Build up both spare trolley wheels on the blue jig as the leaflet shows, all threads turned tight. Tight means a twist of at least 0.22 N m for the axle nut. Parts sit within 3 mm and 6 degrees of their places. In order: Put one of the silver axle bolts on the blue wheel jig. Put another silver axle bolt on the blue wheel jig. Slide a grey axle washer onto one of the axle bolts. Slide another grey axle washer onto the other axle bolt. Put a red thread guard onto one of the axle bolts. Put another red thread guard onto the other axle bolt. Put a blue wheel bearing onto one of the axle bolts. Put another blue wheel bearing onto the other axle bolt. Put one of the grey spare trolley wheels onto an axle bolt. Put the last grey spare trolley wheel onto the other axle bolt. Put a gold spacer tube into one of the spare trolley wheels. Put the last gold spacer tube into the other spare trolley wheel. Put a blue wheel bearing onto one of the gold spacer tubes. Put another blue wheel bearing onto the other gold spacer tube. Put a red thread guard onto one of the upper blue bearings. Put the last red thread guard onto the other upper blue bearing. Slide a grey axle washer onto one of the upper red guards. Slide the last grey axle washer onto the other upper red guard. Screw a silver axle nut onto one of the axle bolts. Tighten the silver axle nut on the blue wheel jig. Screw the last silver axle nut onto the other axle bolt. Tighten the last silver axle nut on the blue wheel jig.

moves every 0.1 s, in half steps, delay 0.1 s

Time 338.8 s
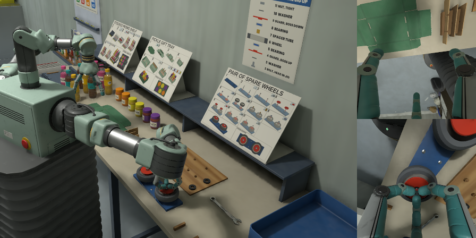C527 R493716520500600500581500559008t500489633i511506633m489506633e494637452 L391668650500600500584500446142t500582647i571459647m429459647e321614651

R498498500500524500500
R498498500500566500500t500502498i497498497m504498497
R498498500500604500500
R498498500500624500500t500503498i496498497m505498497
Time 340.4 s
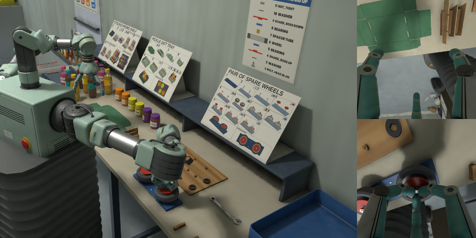C527 R493716520500600500458500409008t500488632i510506632m490506632e493639451 L391667650500600500584500446142t500582647i571459647m429459647e321614651

R498500498500630500500
R498500498500628500500
R498500500500628500500
R496500499500628500500
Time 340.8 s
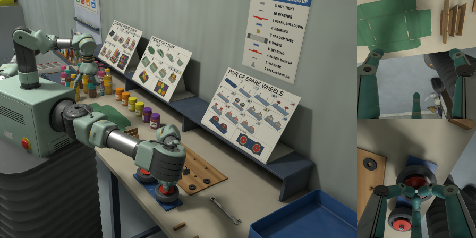C527 R493716520500600501405500469008t500488632i510506632m490506632e493639451 L391668650500600500584500446142t500582647i571459647m429459647e321614650

R496500499498628500500
R496500497500628500500
R498500498500630500500
R498500500500630500500e500504502
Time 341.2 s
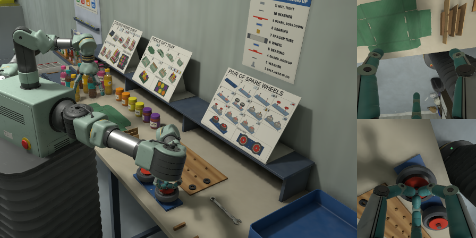C527 R493716520500600500412500547008t500488632i510506632m490506632e493639452 L391668650500600500584500446142t500582647i571459647m429459647e321614651

R498500500500630502500
R498500500500628500500
R498500498500604500500
R496500497500560500500
